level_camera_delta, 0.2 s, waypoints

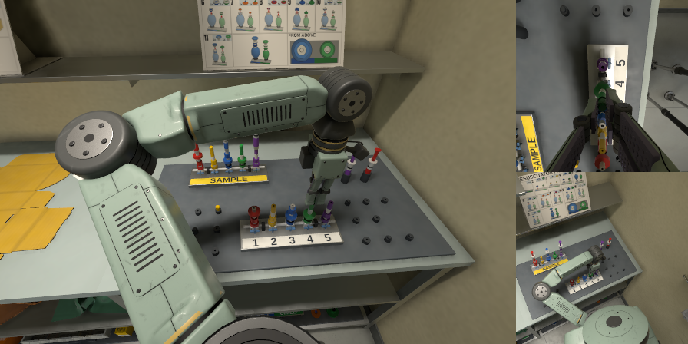R 134 384 339, 0 100 0, 7 0 -100, 9. Base. Camera 535, 0 67 74, 100 0 0

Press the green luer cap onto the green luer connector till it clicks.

R500506500500500500491 B500500500
